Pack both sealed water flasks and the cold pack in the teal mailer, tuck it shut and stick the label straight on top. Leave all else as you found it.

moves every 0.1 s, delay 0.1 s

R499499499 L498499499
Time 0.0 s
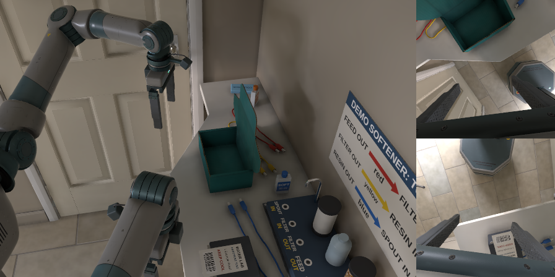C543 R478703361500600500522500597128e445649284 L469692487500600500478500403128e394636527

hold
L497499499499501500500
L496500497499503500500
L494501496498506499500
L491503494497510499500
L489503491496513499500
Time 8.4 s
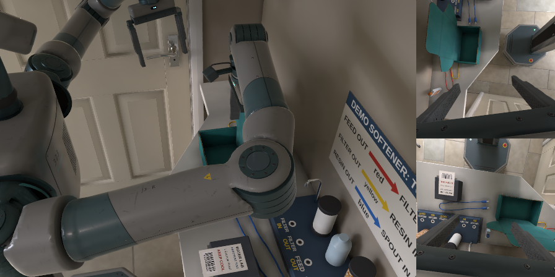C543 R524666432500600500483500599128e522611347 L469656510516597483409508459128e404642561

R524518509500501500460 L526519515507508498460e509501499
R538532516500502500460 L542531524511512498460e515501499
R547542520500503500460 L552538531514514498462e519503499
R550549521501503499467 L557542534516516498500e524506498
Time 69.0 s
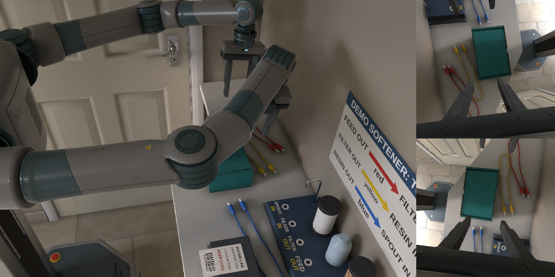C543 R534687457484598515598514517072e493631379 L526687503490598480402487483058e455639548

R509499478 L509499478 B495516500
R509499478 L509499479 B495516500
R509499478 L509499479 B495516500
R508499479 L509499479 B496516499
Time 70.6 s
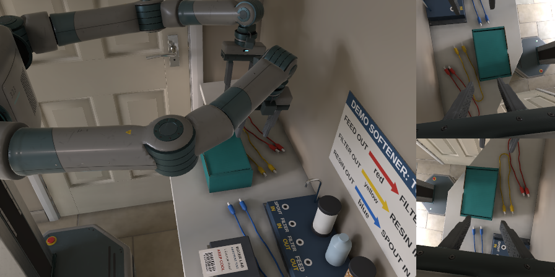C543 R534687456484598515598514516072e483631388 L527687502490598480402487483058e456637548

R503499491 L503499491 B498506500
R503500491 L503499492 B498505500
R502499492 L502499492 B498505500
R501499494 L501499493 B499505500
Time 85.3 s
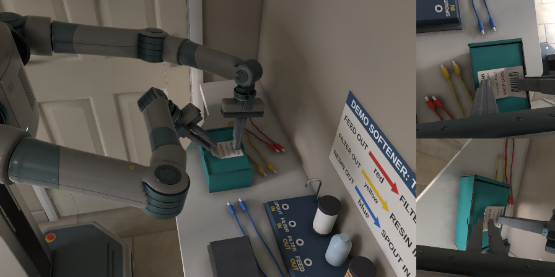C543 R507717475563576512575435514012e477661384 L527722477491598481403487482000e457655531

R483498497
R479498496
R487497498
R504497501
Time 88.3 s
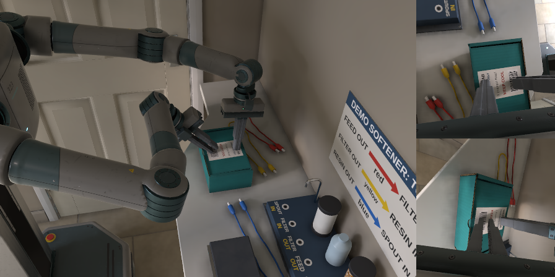C543 R507721475564576512574435514012e476664384 L527722477491598481403487482000e457655531

hold
R497501500
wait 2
L498498501
L496494500
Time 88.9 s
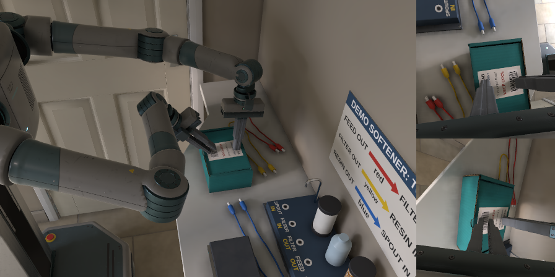C543 R506721475564576512575435514012e476664384 L527722477491598481403487482000e457655531

L485494498
L475496496
L475502496e495505520
R498499500 L484506498e497506509
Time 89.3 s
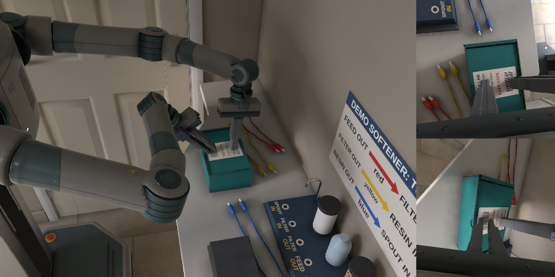C543 R506721475564576512575435514012e476664384 L522721476491598481403487482000e457656534

R499495500 L492507499e499504501
R499488500 L497502499
R500479500 L497493499
R500472500 L497483500
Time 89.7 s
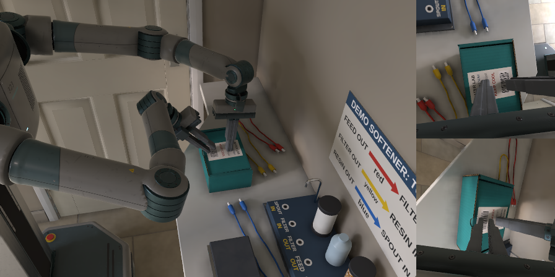C543 R506719475563576512575435514012e477664383 L520722476491598481402488482000e456657538

R499477500 L498482500
hold
hold
hold
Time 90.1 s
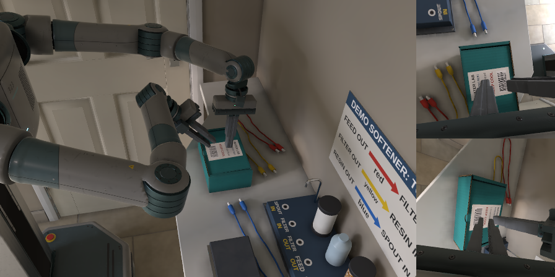C543 R506713475563576512575435514012e478660383 L520718476491598481403487482000e456655538

hold
L498499500
hold
R499491499500500500528 L497491502500500500540
R498478495 L496478505500500500540
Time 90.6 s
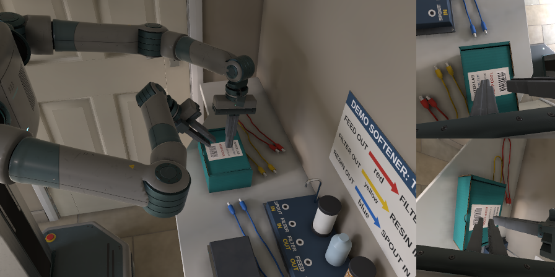C543 R506713475563576512575435514012e478660384 L520718476491598481403487482000e456655538

R497467483 L490467515500500500540
R493462465 L481462530500500500531
R491463449 L472463545e486487551
R489465438500501500500 L466465554e480487560
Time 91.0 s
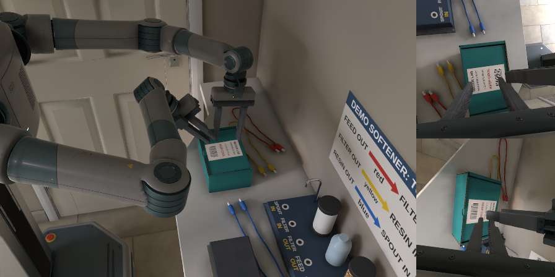C543 R505705471563576512575436514027e478655380 L518710479491598481403487482070e455651543

R489470439 L466470554
R490475445 L469475548
R492482458 L477482536
L486489522
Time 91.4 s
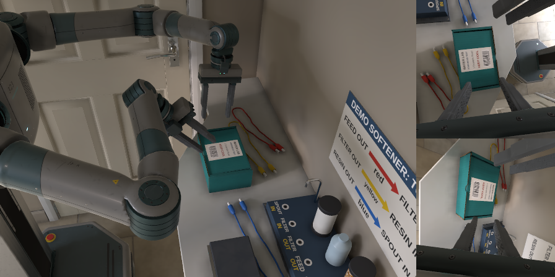C543 R502695452563576512575435514040e474649361 L508700495491598481402488481070e449648562

R497495488
hold
hold
hold
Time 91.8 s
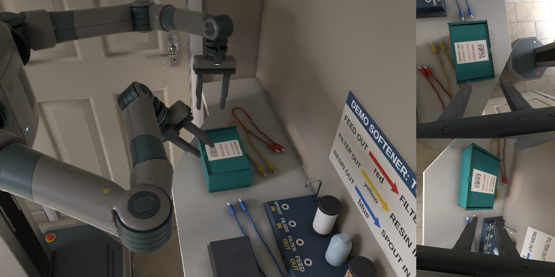C543 R502693446563576512575436514040e472647355 L505698501491598480403487482070e446647567

hold
hold
hold
hold
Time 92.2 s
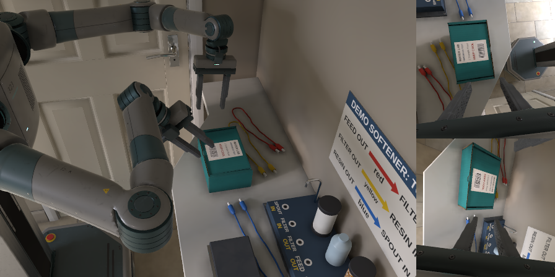C543 R501693446563576512575436514040e472647355 L505698501490598480403487482070e446647567

hold
hold
hold
hold
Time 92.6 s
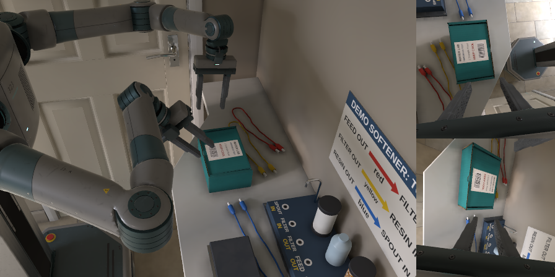C543 R501693446563577512575436514040e472647355 L505698501490598481403487482070e446647567

done
